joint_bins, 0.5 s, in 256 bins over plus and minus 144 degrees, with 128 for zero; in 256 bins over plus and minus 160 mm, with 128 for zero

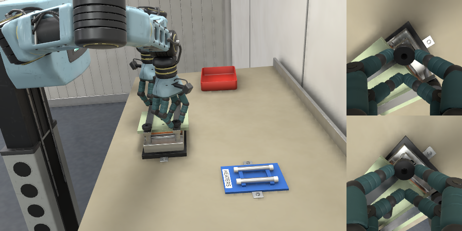R joints 105 39 -118 121 91 -68 -147, 381 -115 102, 0 0 -100, -70 -71 0, 22, tips 19 -19 131, 19 19 131, -19 6 126, -19 -5 126. L joints 70 28 -85 123 -107 95 147, 323 36 101, 0 -1 -100, 59 81 -1, 22, tips 18 19 131, 19 -19 131, -19 -7 127, -19 5 126. Torso joints 779. Base. Camera 459 -1001 530, -7 90 -42, 99 4 -9

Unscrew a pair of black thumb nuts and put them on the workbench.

128 128 128 128 128 128 125 86 128 111 132 127 151 134 128 145 133 128 110 133 128 128 128 128 127 128 131 88 128 144 131 128 105 134 128 111 133 128 146 133 128 128 128 128
